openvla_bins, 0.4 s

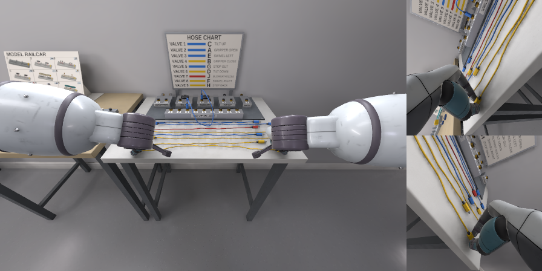R 327 54 561, 58 59 57, 0 -69 72, 0, tips 20 45 153, 24 73 155, 9 54 84. L -279 57 558, -57 61 55, 3 68 -73, 0, tips 21 -46 153, 24 -73 155, 9 -54 84. Base. Head 0 40. Camera 1272, 0 -77 -64

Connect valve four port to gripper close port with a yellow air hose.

115 140 114 128 127 127 0 128 128 128 128 128 128 128 128 128 118 138 116 128 133 132 0 128 128 128 128 128 128 128 128 127 128 128 128 128 128
